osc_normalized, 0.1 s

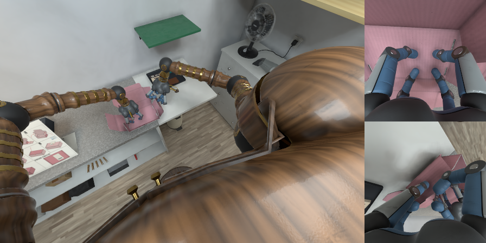R 678 -172 114, 1 35 -94, 4 94 35, 14, tips 0 1 179, 34 0 132, 0 34 132, -34 0 132. L 693 45 21, 0 0 -100, -71 70 0, 57, tips 0 38 179, 38 0 179, 0 -38 179, -38 0 179. Base. Camera 91 -35 849, 41 -24 -88, -51 -86 0

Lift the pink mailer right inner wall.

[0.005, 0.134, -0.007, 0.000, 0.000, 0.000, 0.88, 0.000, 0.012, -0.011, 0.000, 0.000, 0.000, 0.000, 0.000, 0.000, 0.000, 0.000, 0.000, 0.000, 0.000, 0.000, 0.000, 0.000, 0.000, 0.42, 0.000, -0.007, -0.002, 0.000, 0.000, 0.000, 0.000, 0.000, 0.000, 0.000, 0.000, 0.000, 0.000, 0.000, 0.000]
